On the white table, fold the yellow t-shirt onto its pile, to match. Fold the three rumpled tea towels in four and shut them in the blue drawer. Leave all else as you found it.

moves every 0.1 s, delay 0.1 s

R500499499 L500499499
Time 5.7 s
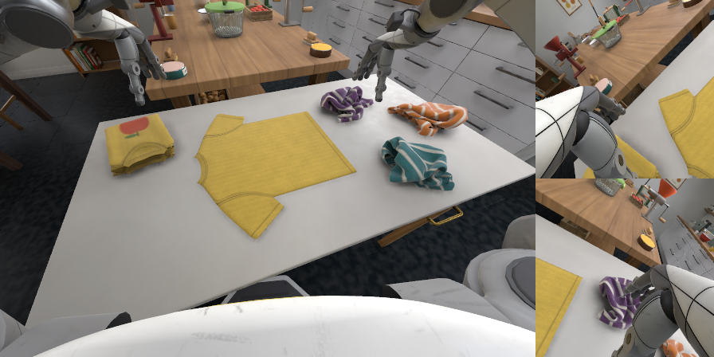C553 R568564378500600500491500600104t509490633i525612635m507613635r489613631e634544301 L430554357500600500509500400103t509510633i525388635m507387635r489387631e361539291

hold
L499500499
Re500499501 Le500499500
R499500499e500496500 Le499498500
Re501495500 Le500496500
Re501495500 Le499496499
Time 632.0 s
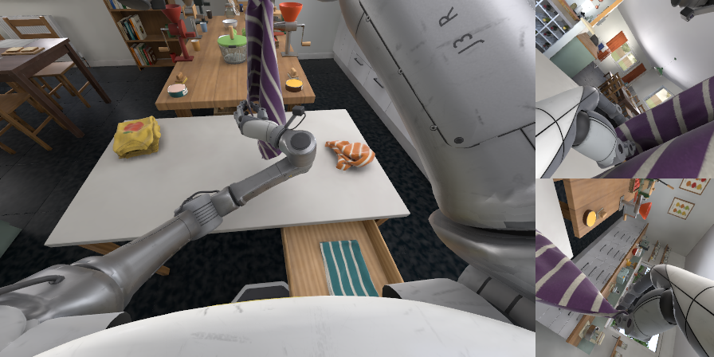C553 R493519386594531483515509599000t519550632i525563636m507561634r489557631e512497315 L483582381480500598598500520004t517458633i525438635m507438635r489439631e451618303

Rt501512495 Lt500499501i500502500m500503500r500504500
Rt501512495 Lt500499501i500504500m500505500r500505500
Rt501512495 Lt501497500r500505500
Rt501512495 Lt501496500i500504500m500505500r500505500
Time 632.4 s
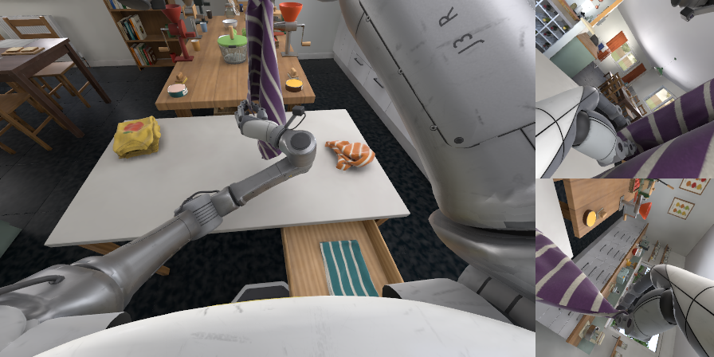C553 R493519386594531483515509599000t519550632i525563636m507561634r489557631e512497315 L483582381480500598598500520001t517458634i525440635m507442635r489443631e451618303

Rt501512495 Lt501496500i500504500m500505500r500505500
Rt501512495 Lt501496500i500505500m500505500
Rt501512495 Lt501494500i500506500
Rt501512495 Lt500497500i500506499m500504499
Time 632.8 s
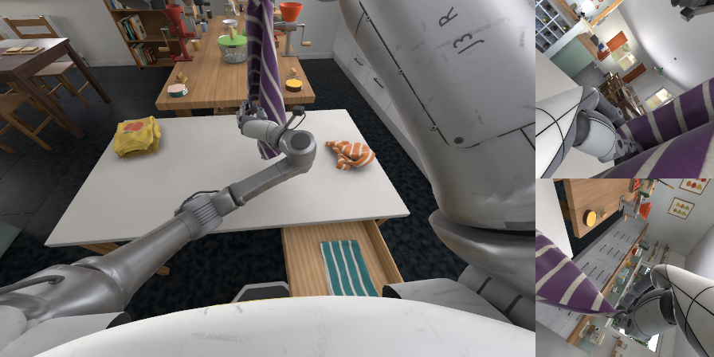C553 R493519386594531483515509599000t519550632i525563636m507561634r489557631e512497315 L483582381480500598598500520000t517458636i525443636m507445637r489449632e451618303

Rt501512495 Lt501489497i499506498m500505498
Rt501512495 Lt502480493i497510496m499508496
Rt501512495 Lt503473490i496513495m499510495
Rt501512495 Lt503474490
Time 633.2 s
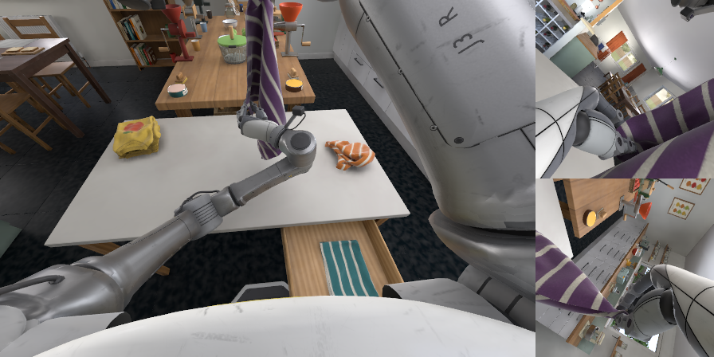C553 R493519386594531483515509599000t519550632i525563636m507561634r489557631e512497315 L483582381480500598598500520000t517456636i526444636m507446637r489449632e451618303

Rt501512495 Lt503476490
Rt501512495 Lt503476490
Rt501512495 Lt503476490
Rt501512495 Lt503476490
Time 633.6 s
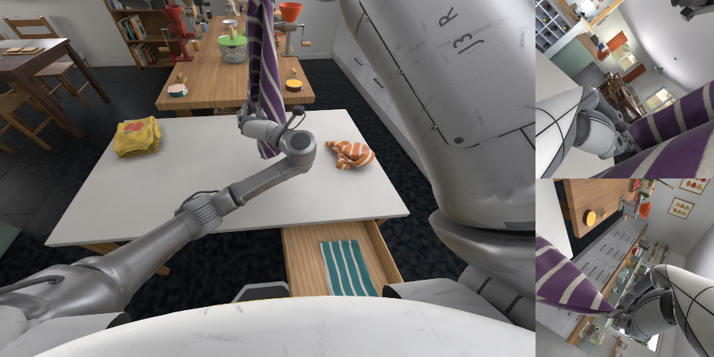C553 R493519386594531483515509599000t519550632i525563636m507561634r489557631e512497316 L483582381480500598598500520000t517455635i526445636m507446637r489449631e451618303

Rt501512495 Lt503476490
Rt501512495 Lt503476490
Rt501512495 Lt503476490
Rt501512495 Lt503476490
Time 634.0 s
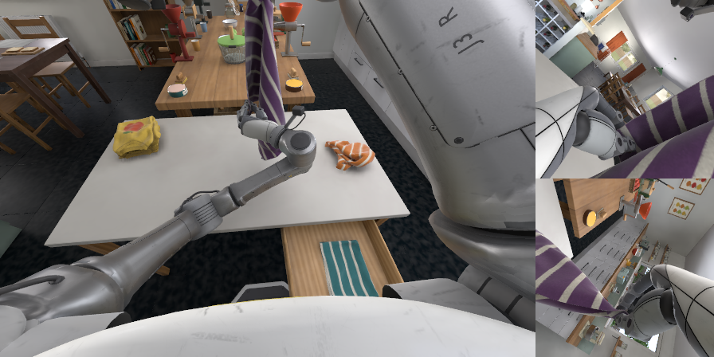C553 R493519386594531483515509599000t519550632i525563636m507561634r489557631e512497315 L483582381480500598598500520000t517456635i525445636m507446637r489449631e451618303

Rt501512495 Lt503476490
Rt501512495 Lt503476491
Rt501512495 Lt503476491
Rt501512495 Lt503476491
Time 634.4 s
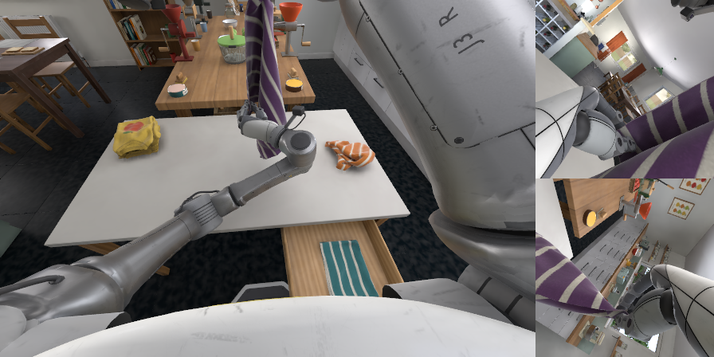C553 R493519386594531483515509599000t519550632i525563636m507561634r489557631e512497315 L483582381480500598598500520000t517455635i525445636m507446637r489449631e451618303

Rt501512495 Lt503476490
Rt501512495 Lt503476490
Rt501512495 Lt503476490
Rt501512495 Lt503476490
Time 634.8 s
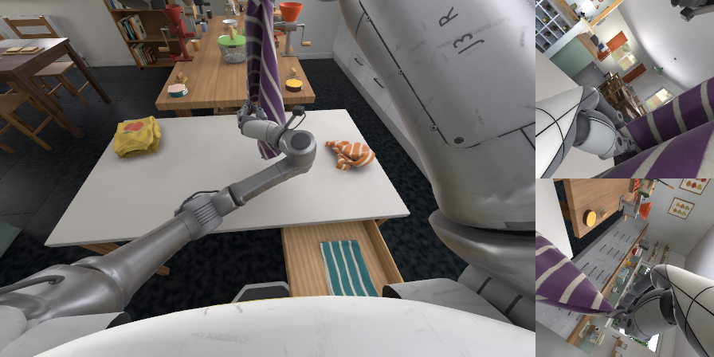C553 R493519386594531483515509599000t519550632i525563636m507561634r489557631e512497315 L483582381480500598598500520000t517455635i525445636m507446637r489449631e451618303

Rt501512495 Lt503476490
Rt501512495 Lt503476490
Rt501512495 Lt503476490
Rt501512495 Lt503476491
Rt501512495 Lt503476491
Rt501512495 Lt503476491
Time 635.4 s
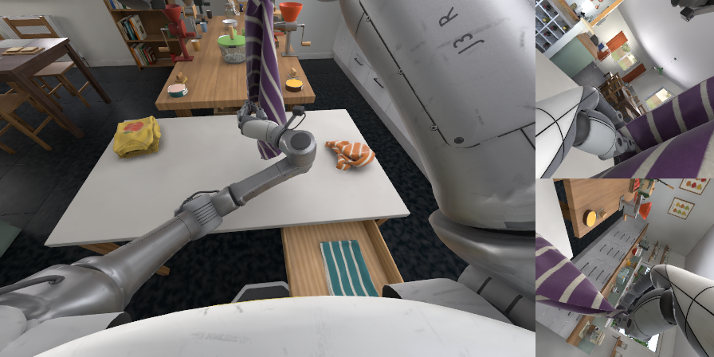C553 R493519386594531483515509599000t519550632i525563636m507561634r489557631e512497315 L483582381480500598598500520000t517456635i525445636m507446637r489449631e451618303

R502499498501500501500t501512495 L498498499500503500500t503476490
R503500498502500502500t501512495e501498499 L494496498499507500500t503476490e489508494
R505500498503500504500t501512495e503494497 L489493498498511500500t503476490e484514489
R506500498504500505500t501512495e507491497 L485492497497513501500t503476490e480516486
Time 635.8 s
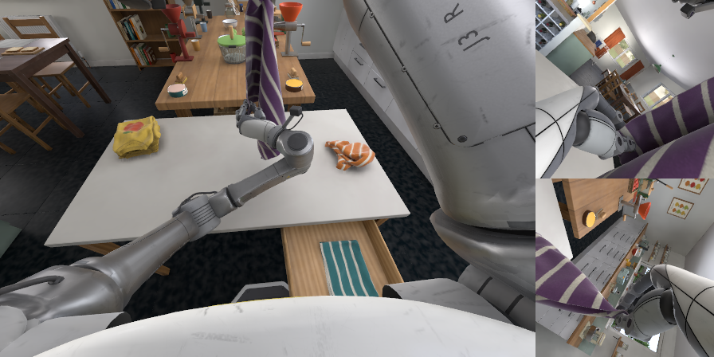C553 R493519386593533484514507599000t519550632i525563636m507561634r489557631e513494314 L482581381487502599599500513000t517455635i526445636m507446637r489449631e447621300

R507501498505499506500t501512495e509490497 L484491497497514501500t503476490e476513488
R507502498505499506500t501512495e510489497 L484490498497515501500t503476490
R508502498504499506500t501512495e509490497 L485490499497515501500t503476490
R507501498504499506500t501512495e509490496 L486490499497515501500t503476490
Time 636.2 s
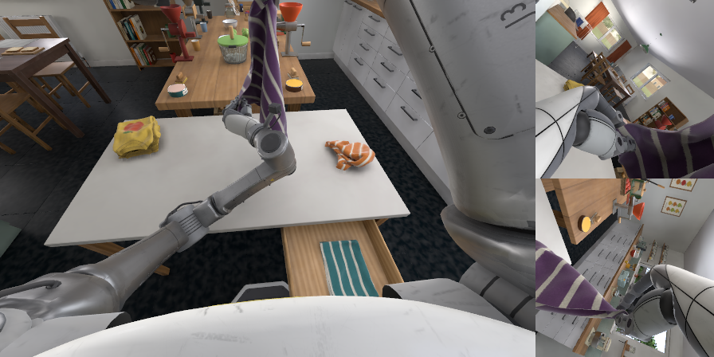C553 R496520386590541488513502599000t519550632i525563636m507561634r489557631e518488312 L476577381508507599600501492000t518455635i526445636m507446637r489449631e435625297

R508501498505500506500t501512495e510491498 L486489499497515501500t503476490
R508500498505500506500t501512495 L487488500497515501500t503476490
R508501498504499506500t501512495 L488489500496515501500t503476490e477502493
R508502497504499506500t501512495 L488489500496515501500t503476490e479502493
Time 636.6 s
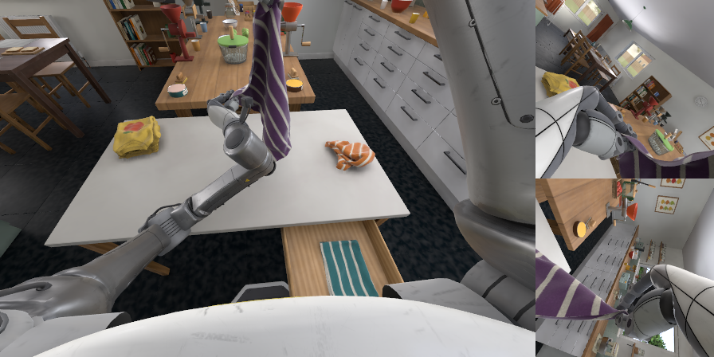C553 R499522386586550491512496599000t519550632i525563636m507561634r489557631e524484311 L471574381530512595595501470000t518455635i526445636m507446637r489449631e424625294

R508501497505500507500t501512495 L489488500497515501500t503476490e475497496
R508501497505499507500t501512495 L489488501497514502500t503477490e471492499
R508501497504498508500t501512495 L490487501496514504500t503477490e470488503
R509501497504498509500t501512495 L491486501496513506500t503477491e470484505
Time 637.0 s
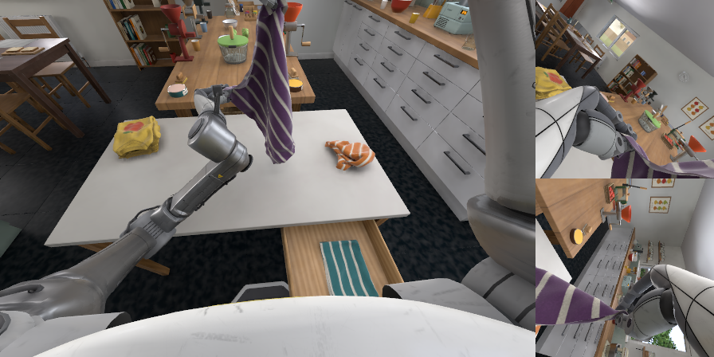C553 R501523385582557496511491599000t519550632i525563636m507561634r489557631e529480311 L467570382547517586588501452000t518455635i526445636m508446637r489449631e415624293

R510501497504498510500t501512495 L491485501496513507500t503477491e469481506
R511501497504498510500t501512495 L491484502496513508500t503477491e469478507
R510501496504498510500t501512495 L492484502496513508500t503477491e469476507
R510501496504498510500t501512495 L492484503496513508500t503477491
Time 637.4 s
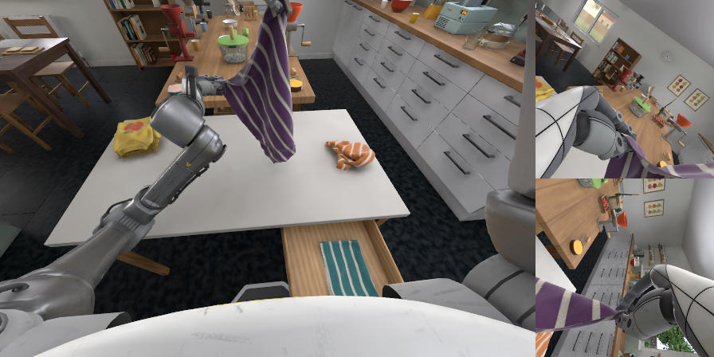C553 R504524385574568502509487599000t519550632i525563636m507561634r489557631e539476309 L464564382561527574576505435000t518455635i526445636m508446637r489449631e403616296

R510501496504498510500t501512495 L492483503496513508500t503477491
R510501496504498510500t501512495 L492483503496512508500t503477491
R510502496504498510500t501512495 L493483503495512508500t503477491
R510502496504498510500t501512495 L494483504495513509500t503477491
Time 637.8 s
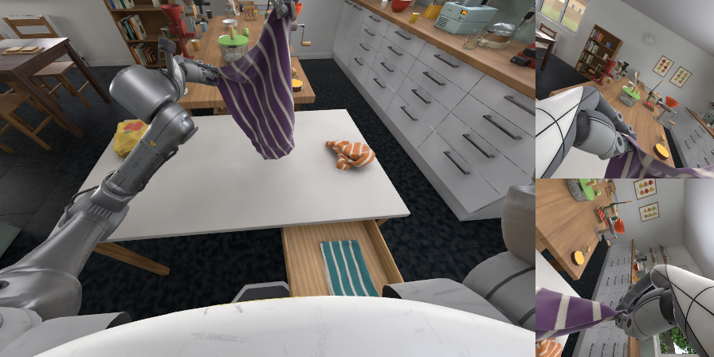C553 R508526384561578510508481598000t519550632i525563636m507561634r489557631e553473308 L460557384571540558560509420000t518454635i526445636m508446637r489449631e388601299

R510502495504498509500t501512495 L495483505496513509500t503477490
R510501495504498509500t501512495e527503502 L496483505496513508500t503477490
R509501495504497510500t501512495 L497484505496512508500t503477491
R509502496504498510500t501512495 L498484505497512508500t503477491
